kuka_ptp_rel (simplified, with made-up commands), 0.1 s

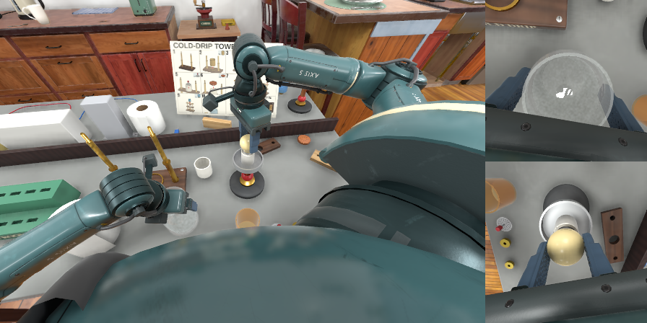R joints 68 67 -61 127 -91 103 -22, 354 -274 205, -1 -1 -100, 98 -19 -1, 44. L joints 60 17 -81 115 -132 89 53, 370 -38 94, 26 -21 -94, -62 -78 0, 92. Torso joints 496. Base. Head -38 50. Camera 89 -48 540, 51 -39 -77, -61 -79 0

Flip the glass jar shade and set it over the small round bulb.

R: PTP_REL {A1 -0.58, A2 0.35, A3 0.40, A4 0.23, A5 -0.18, A6 -0.51, A7 11.63}
R: GRIP(41.2)
L: GRIP(81.8)
